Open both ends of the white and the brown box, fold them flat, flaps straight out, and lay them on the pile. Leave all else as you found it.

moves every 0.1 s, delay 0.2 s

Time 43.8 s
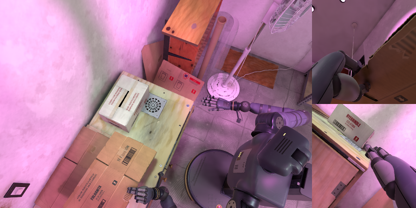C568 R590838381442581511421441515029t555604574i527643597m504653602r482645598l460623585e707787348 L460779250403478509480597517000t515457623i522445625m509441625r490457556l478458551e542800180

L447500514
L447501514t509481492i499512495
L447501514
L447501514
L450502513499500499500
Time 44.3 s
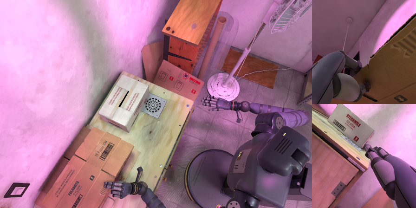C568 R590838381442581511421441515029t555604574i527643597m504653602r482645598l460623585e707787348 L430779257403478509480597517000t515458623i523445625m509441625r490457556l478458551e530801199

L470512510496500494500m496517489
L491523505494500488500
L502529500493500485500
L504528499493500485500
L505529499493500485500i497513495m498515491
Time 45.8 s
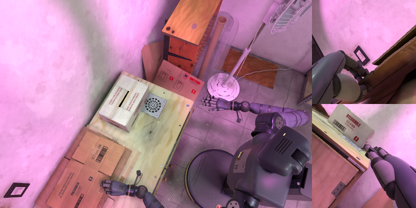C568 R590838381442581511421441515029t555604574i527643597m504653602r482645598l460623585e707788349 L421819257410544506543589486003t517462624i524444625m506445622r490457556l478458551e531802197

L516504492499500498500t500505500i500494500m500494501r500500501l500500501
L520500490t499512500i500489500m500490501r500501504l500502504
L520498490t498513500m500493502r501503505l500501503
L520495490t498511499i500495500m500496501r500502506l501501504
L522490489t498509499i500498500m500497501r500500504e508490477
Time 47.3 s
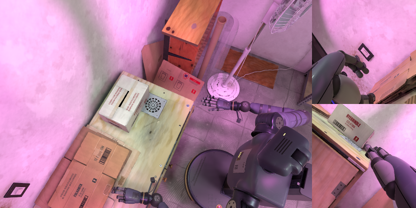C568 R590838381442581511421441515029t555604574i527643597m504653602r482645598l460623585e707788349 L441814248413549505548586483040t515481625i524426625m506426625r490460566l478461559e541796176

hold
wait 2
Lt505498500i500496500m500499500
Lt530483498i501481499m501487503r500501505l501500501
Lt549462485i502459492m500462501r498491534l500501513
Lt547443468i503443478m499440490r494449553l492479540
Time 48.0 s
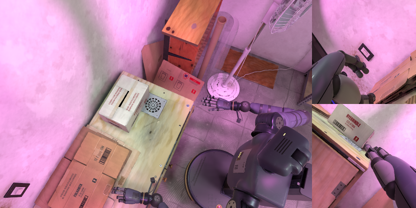C568 R590838381442581511421441515029t555604574i527643597m504653602r482645598l460623585e707788349 L441814247413549505548586483041t516481625i524425625m506426625r490460566l478461559e541796176

Lt519437456i502454475m498442479r492404530l481436537
Lt491449462i500477483m498466482r494411501l480418510
Lt487472478i500493493m499487490r499449482l486441488
Lt494490491i500495495m500491491r501486490l498479487
Lt495496498r500491491l501493493
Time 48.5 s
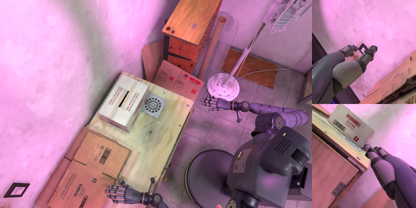C568 R590838381442581511421441515029t555604574i527643597m504653602r482645598l460623585e707788349 L441814247413549505548586483034t567408582i527362602m505356611r482375614l461404603e541796176

R490494499497498501500 L503499510504501496500
R472484496491495505500 L510498529511504490500t495499501i500499499l501496496
R459477496486493507500 L515497542515507486500t498500501e494505512
R456474496484492506500 L516497545516508485500e492505513
R456472495483492506500 L515495544516508485500e491505515
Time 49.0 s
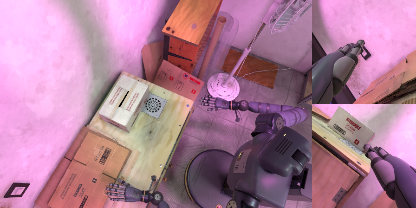C568 R584834380439579504422439516029t555604574i527643597m504653602r482645598l460623585e705787356 L443814253417555511553584488029t556396574i527357597m505347602r482355598l460378586e541797178

R457472496483492505500 L515494542517507485500e491506516
R456472498482491504500e462501540 L515493540517507485500
R456472500481492503500e459504534 L514493540517508484500
R456472503480493502500e458505529 L513491539516508484500
R456472506479493500500e456506525 L512490537516508485500
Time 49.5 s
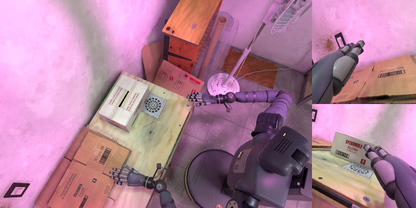C568 R560819377434569469425439524029t555604574i527643597m504653602r482645598l460623585e687786382 L453812278438567541575567503030t556397575i527356597m505347602r482355597l460377585e536800186

R456474509478494498500e454505522 L512490536517507485500
R455476512478496496500e453502520 L511490535517507485500
R455478515478498495500e453499517 L509489533517508485500
R456479518477500495500e454497514 L508488532517508485500
R457482520477501494500e456497510 L508488531516507485500
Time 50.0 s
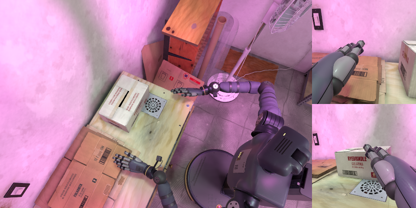C568 R536804379441551438420453537029t555604574i527643597m504653602r482645598l460623585e662788396 L460807300466564569591540508030t556397575i527356597m505347602r482355597l460377585e531801196

R458485521478502493500e456498507 L507490530516507485500
R457491522479504492500 L505490529517507485500
R456499522479506492500 L502492528517507485500
R456508521480507492500 L496498527516508485500
R458519520481507492500 L487506527516508485500
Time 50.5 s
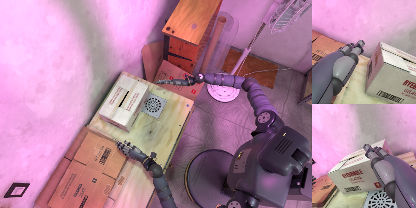C568 R512794390444528422417483553029t555604574i527643597m504653602r482645598l460623585e638786401 L465800318493544590599510503030t556397575i527356597m505347602r482355597l460377585e527801205

R466520516485507494500 L483509522514506487500
R479515508491505496500 L487508512508503492500
R490509503496503498500 L491506505504501497500
R494506502498502499500 L494505504503501498500
R493505503497502499500 L494505504503501497500
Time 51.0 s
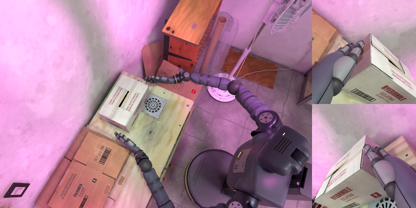C568 R493801400438511422423511563029t555604574i527643597m504653602r482645598l460623585e618789397 L460801331512519598599486490030t556397575i527356597m505347602r482355597l460377585e521797214

R492506503497502498500 L493505505503502497500
R492507503497502498500 L494506507503502497500
R493506504497501499500e491498498 L492505505503501497500
R493505503497501499500e491498498 L495506507503501497500
R493505504497502499500 L494506508503501497500
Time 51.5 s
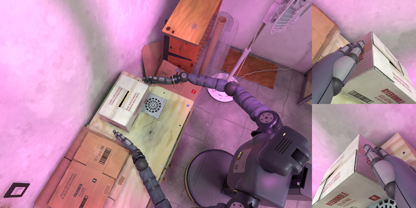C568 R489804402436509424426517565029t555604574i527643597m504653602r482645598l460623585e613790395 L457804334516512598597482486030t556396575i527356597m505347602r482355597l460377585e516790216

R494506504497502499500 L491505502502501497500e481453514
R496503502498501499500 L490502496e488467509
Le496488503
hold
hold
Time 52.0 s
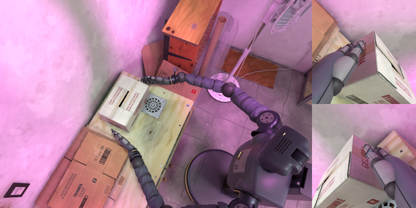C568 R486806404434506425428522565029t555604574i527643597m504653602r482645598l460623585e609789394 L453806336518506598596478484030t556396575i527356597m505347602r482355597l460377585e507772222

R500500501
hold
hold
L501501501
hold
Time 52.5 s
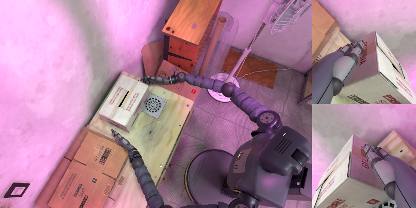C568 R485806404434506425428522566029t555604574i527643597m504653602r482645598l460623585e608789394 L453806336518507598596478484030t556396575i527356597m505347602r482355597l460377585e507771222

hold
hold
R495500488 L506500511
R490499478 L511500522
R490500478 L511500523
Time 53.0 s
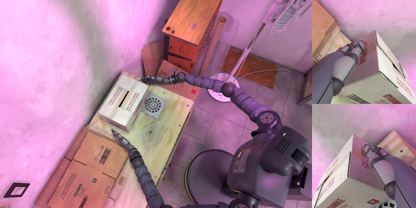C568 R485806404434506425428522566029t555604574i527643597m504653602r482645598l460623585e608789394 L453806336518507598596478484030t556396575i527356597m505347602r482355597l460377585e507772222

R492500484 L508500517
R494500487 L507499513e503507509
R495498490m500500499 L506498511
R497495491m501498502r500501499 L505494508i500500499r500501501
R497488494499498498500 L505488507500501498500
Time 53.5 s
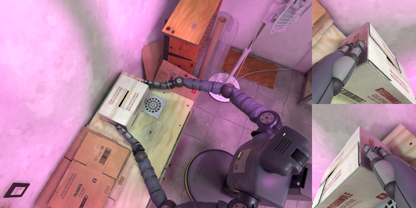C568 R481806395433506426428522566031t555604574i527644596m504655600r482646597l460623585e607790393 L457806346517507598596478484031t556396575i527356596m505345600r482354597l460377585e510780227

R495476496496498493500i500498503m501497504 L504476507497502493500i500502502m500503504r500503503
R493467497493497488500i500497504 L501465507494503488500m500504505r501503504
R492462498492497485500m501496505r500498502e487444516 L498459507493503485500i501502503
R492463499492498485500i500496505m501495507e484448510 L498462507493502484500m500506507r501504505
R494476498495498491500i501495505m501494507e488469503 L500475506496502490500i501503504
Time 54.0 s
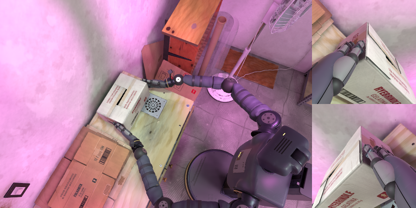C568 R479798395433509426432532566033t555604574i527646594m504657597r482648594l460623585e606778398 L456798348517510598594468487033t555396575i526354594m504343598r482353595l460377585e505760231

R497491496i501495505m502494508r500496504e494491499 Li500504505m500506508
R498499494499497499500m501495506r500495505e496502498 Li500504505m501507508r501504505
Ri500496505m501494507 L503498504i500504505r501505505
Ri500496505m501493507r500496504 Lm501507508
Rm501493507 L506497504i500503503m501507508
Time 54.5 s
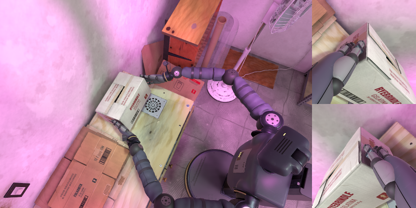C568 R477788396434514426438546564031t555604574i527644596m504656600r482646596l460623585e603763401 L454789348518514597588454491031t555396575i527355596m504344600r482354596l460377585e505744234

Rm501495505 Li500504503
Ri499497503m501495504 Lm501506507r501504504
R503492491496496496500i499498502m501495504 L511492506499503494500i500503503
R509483490492496490500m501495503r500499502 L518483506496503488500i500504505m501506506r501504505
R514477491491496486500m501496502 L522477506494503485500i500504505m501505505e504473503
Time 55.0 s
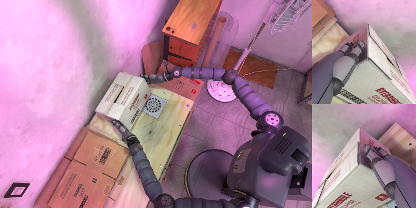C568 R477788397434515426439546564029t555604574i527642598m504653603r482643598l460623585e603763401 L453788348517515597588454491030t555396575i527357597m504346601r482356598l460377585e505743235

R515477492490496485500m502496502 L522477505494504483500i500503504m501506506r501504505e504480501
R512479491490497485500i500497503m501495503 L519479504494503483500m500507507r501503504e503487500
R511482492490497484500m501495505 L518481505494503483500i500502503m500507507e502493500
R514483493490497484500m501495506r501496505 L520483505494502483500m500508508r501503503e501496500
R517484492490497485500i500497504 L524484504495502483500i499502502e501496500
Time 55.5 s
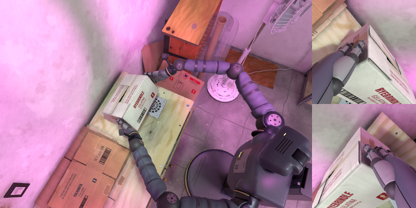C568 R484779396438521424454568557030t555604574i527644596m505654599r482646596l460623585e605749404 L461779348522522595573432498030t555396575i527357597m505346601r483355598l460377585e508727237

R522486491490497486500i500496505m501494507 L529487503495502484500e500499498
R526489490490497487500m500494507 L532489502495503484500m500508508e499501498
R529492490490497487500m500494508 L534491501495502484500i499502502m500508509e499502497
R532494489490497487500i499496505m500494508 L537494501496502484500i499503502m500509509e499502496
R533495489489497487500m500493508 L539496501496501484500e500499497
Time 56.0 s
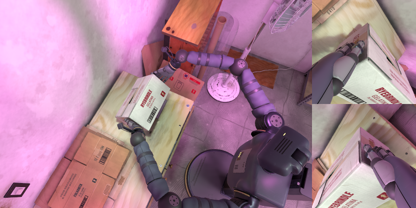C568 R496772396445528421477586546031t555604574i527644596m505654599r483646596l460623585e607740404 L473773348530528591550414510030t555396575i527356597m504346601r483355597l460377585e509723236

R533497489489498487500r500496505 L538497501496501484500r500504504
R530500490489498487500i500497503m499492508 L535500502496501483500i499502502m500509510
R525505491489498487500r500496504 L530505503496501483500i500501502m500510510e496514503
R518511493489498487500r500495505 L523511504497501483500
R512515494489498487500i499495505m499492509r500496504 L517516505497500484500m500510511
